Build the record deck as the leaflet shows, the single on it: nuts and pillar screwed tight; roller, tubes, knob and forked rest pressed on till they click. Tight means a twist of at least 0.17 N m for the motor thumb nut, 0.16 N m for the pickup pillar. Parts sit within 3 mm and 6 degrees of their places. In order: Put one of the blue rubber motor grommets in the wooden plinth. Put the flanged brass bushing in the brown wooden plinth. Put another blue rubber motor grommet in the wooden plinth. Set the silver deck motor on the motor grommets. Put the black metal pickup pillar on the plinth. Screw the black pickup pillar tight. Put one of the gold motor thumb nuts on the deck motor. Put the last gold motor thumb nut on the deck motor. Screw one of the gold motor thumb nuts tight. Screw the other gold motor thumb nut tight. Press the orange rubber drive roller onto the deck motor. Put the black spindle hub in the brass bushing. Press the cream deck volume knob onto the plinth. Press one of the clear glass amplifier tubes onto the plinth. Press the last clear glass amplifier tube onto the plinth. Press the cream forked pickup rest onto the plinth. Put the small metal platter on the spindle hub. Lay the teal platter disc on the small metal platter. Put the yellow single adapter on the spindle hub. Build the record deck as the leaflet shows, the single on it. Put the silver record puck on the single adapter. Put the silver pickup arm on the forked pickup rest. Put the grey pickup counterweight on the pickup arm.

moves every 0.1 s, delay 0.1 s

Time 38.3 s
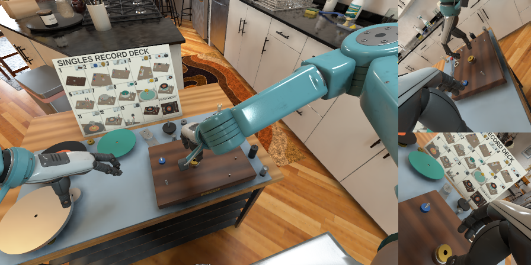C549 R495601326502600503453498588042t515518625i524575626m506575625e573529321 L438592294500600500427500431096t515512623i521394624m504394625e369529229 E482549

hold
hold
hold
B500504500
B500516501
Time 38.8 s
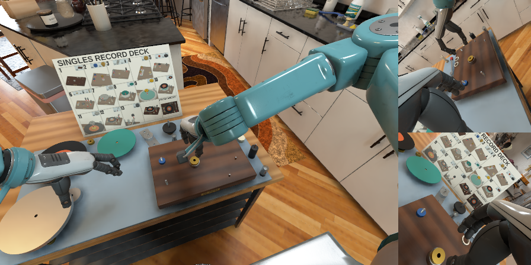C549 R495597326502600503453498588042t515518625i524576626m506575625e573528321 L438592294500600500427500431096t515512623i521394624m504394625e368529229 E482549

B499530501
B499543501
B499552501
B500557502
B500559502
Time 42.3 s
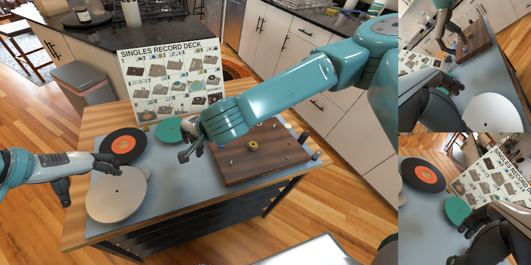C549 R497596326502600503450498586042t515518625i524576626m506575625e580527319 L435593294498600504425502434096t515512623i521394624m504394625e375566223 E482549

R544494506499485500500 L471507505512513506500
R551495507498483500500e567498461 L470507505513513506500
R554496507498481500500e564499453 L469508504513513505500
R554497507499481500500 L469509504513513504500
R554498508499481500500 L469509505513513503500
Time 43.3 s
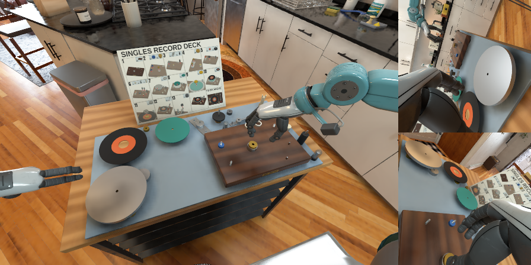C549 R551592334499600501408499538042t515518625i524576626m506575625e626535277 L402602301500585552403513479096t515512623i521394624m504394625e371559204 E482549

R547500506499483499500 L468516506514514499500
R539500505499486499500 L468518506514513499500
R529500504499489499500 L470520506513512499500
R516500502499493498500 L477522505510510499500
L485522504507506499500
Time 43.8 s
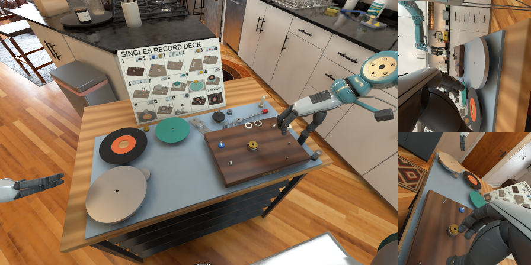C549 R572592337498600501401498514042t515518625i524576626m506575625e627537274 L386610305517569570402517507096t515512623i521394624m504394625e376572211 E482549

L493514502503503500500
hold
hold
hold
L500491500
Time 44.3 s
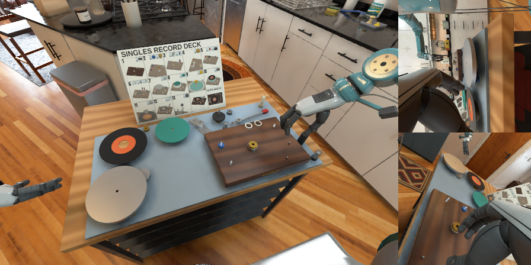C549 R572592337500600500401500513042t515518625i524576626m506575625e627536274 L384615306520566572402518512096t515512623i521394624m504394625e378574214 E482549

L500480500
L500469500
L499464500
L500466500
L500472500
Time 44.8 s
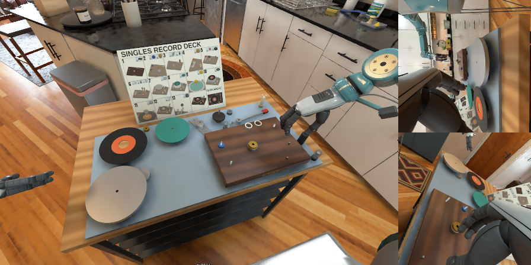C549 R572592337500600500401500513042t515518625i524576626m506575625e627536274 L384601305520566572402517511096t515512623i521394624m504394625e374568211 E482549

L500484500
L500494500
hold
hold
B500500501
B499500509
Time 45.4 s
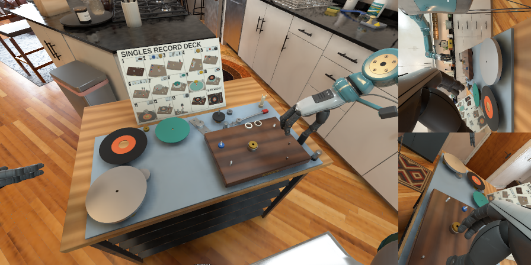C549 R572592337500600500401500513042t515518625i524576626m506575625e627536274 L384595305520566572402517512096t515512623i521394624m504394625e374567211 E482549

B498500524
B496500541
B494500554
B494499562
B494499564
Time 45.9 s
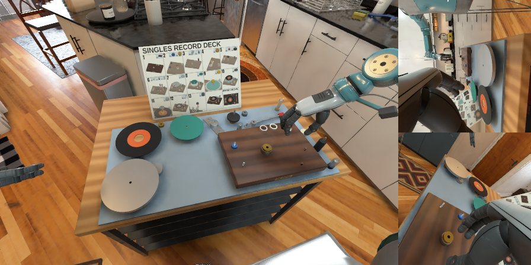C549 R572592337500600500401500513042t515518625i524576626m506575625e626536277 L384596305520566572402517512096t515512623i521394624m504394625e374567207 E482549

B494499562
B494499554
B496499543
B498500528
hold
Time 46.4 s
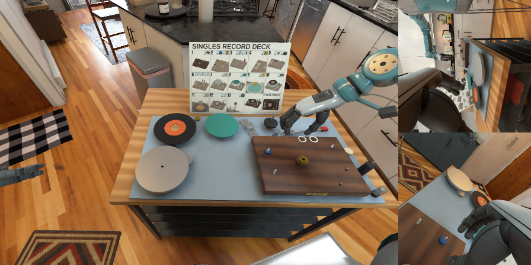C549 R572592337500600500401500513042t515518625i524576626m506575625e627536276 L384595306520566572402517512096t515512623i521394624m504394625e374567210 E482549

hold
hold
hold
R500500500
hold
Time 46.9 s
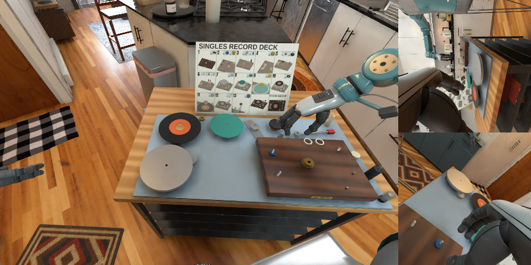C549 R572592337500600500401500513042t515518625i524576626m506575625e627536274 L384596305520566572402517512096t515512623i521394624m504394625e374567211 E482549

hold
hold
hold
Li501500500m501500500
Li502500500
Li502500500m502500500
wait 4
R507500495500502500500 L510501505497497501500t500498501i501506501m500503500
R516500489500504500500 L520502511494493502500t500492501i501511501m500508500
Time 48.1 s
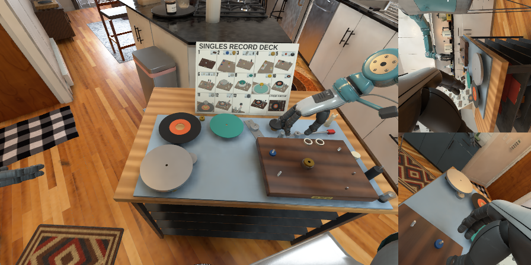C549 R573592336500600500401500514042t515518625i524576626m506575625e628537273 L385596306519568571402517510096t515512623i524396625m506394625e374567211 E482549

R525500483500506500500 L530503516491490502500t500488501i500514500m500512500
R531500479500508500500 L536504520489488502500t500487501i500512500m500512500
R536500476500509500500 L540505522487488502500i500512500m500512500
R539500474500510500500 L540504523487487501500i500506500m500512500
R540500473499511500500e500517458 L540505523487487501500t500497498i500505500m500511500
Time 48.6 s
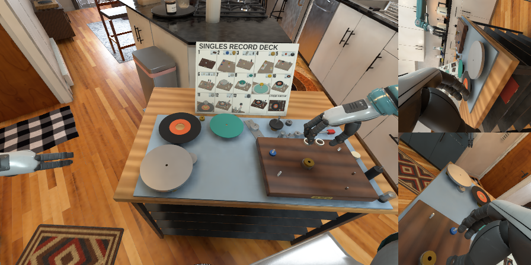C549 R590592325500600501404500529042t515518625i524576626m506575625e631544253 L403599317502582557402513485066t515496625i524416625m506413625e375568218 E482549

R540501473499510500500 L540506523487487500500t500492499i500504500m500505500
R536501476500509500500 L540506523487486499500t500490500i500504500m500504500
R532501478500508499500 L540507523487486498500t500492500i500506500m500505499
R526500482499507499500 L539508523488487498500t500499500i500501500m500501500
R520500487499505500500 L539508524488487497500t500497500i500501500m500501500
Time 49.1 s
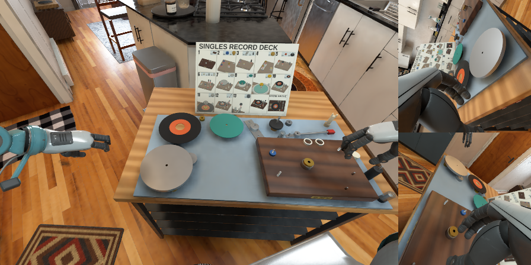C549 R609593313500600500410500544042t515518625i524576626m506575625e630549235 L425603328492593535409507460049t515487625i524422625m506422625e383572239 E482549

R511500493500503500500 L539509524488486496500t500499500i500498500m500499500
R504500498 L538510523488486496500i500499500m500499500
L538512523488487495500
L538513523488487495500
L535515521490488495500
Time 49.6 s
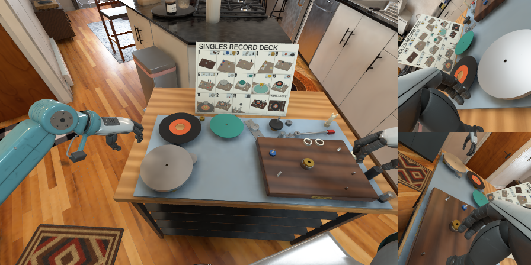C549 R612592311500600500411500546042t515518625i524576626m506575625e629550233 L445610340494599510422502437050t516486625i524421625m506421625e399575258 E482549

L530517518492489495500
L521518513494492496500
L513516508497496497500
L506509503499498498500
L501503500
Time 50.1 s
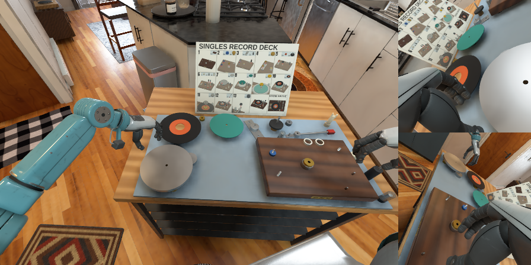C549 R612592311500600500411500546042t515518625i524576626m506575625e629549233 L456618346500600500431500428050t516486625i524421625m506421625e410576265 E482549

hold
hold
L500505500
L500511500
L500514501
L500514501
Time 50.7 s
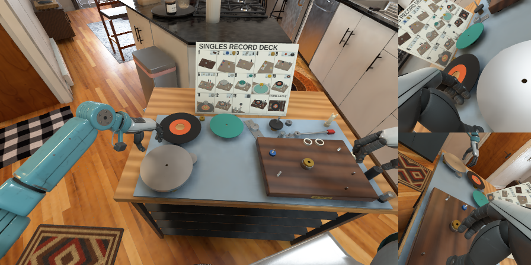C549 R612592311500600500411500546042t515518625i524576626m506575625e629549233 L456621346500600500431500428050t516486625i524421625m506421625e411578264 E482549

L501512500
L501509499
L502505497
L503502495
L504500494
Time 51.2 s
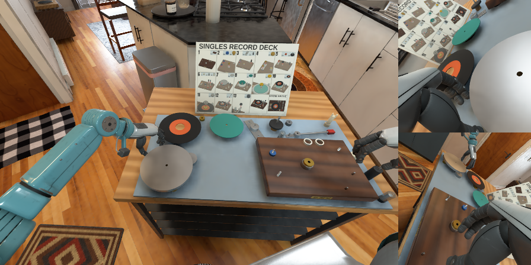C549 R612592311500600500411500546042t515518625i524576626m506575625e629549233 L457625345500600500431500428050t516486625i524421625m506421625e411579263 E482549

L505500494
L506500493
L506500493e496501498
L505500493
L505500494
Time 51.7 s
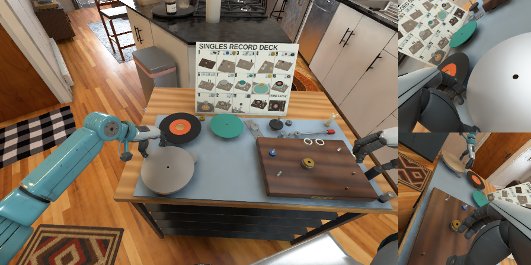C549 R612592311500600500411500546042t515518625i524576626m506575625e629550233 L459625342500600500431500428050t515486624i524420625m506421625e410580262 E482549

L505500493
L505500493
L505500494
L505500494
hold
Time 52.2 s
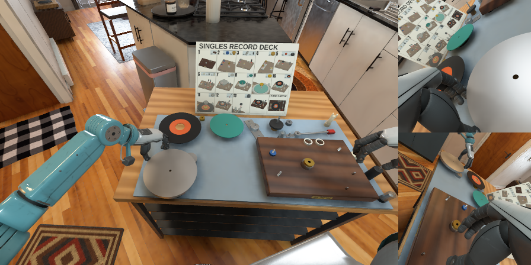C549 R612592311500600500411500546042t515518625i524576626m506575625e629549233 L461625339500600500431500428050t515486624i524420625m506421625e409582260 E482549

Li501501500
hold
Lt501501500
hold
Rt500496500i499505501m500496498
Rt500487501i497514501m499483488 Li500501500
Rt499477500i495522500m499470468
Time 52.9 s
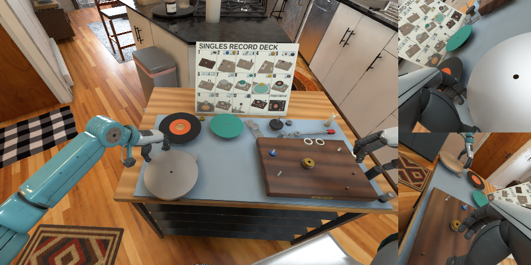C549 R612592311500600500411500546047t515514625i523582627m506568621e629549233 L462625338500600500431500428051t515486624i524421625m506421625e409582260 E482549

Rt500475498i495523497m500475459
Rt500482497i494515497m501487468
Rm501498482 Lt501500499
Rm501500492
Ri499500500 Lt501499500
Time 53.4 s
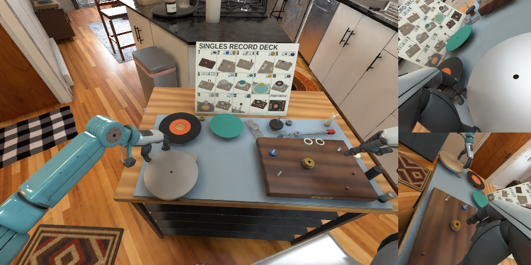C549 R612592311500600500411500546072t515488623i516605624m506544576e629549233 L462625338500600500431500428051t515486624i524421625m506421625e409582260 E482549

R498500500t500507502i499498501
R490501502500498500500t500513501i500492501m500500499 L499499502
R479502504500496500500t500515500i500489501 L497496504
R467503508500494500500t500511496i500487498e502501512 L497487504
R457503510500493500500t500509492i500487491 L499478501t499500500
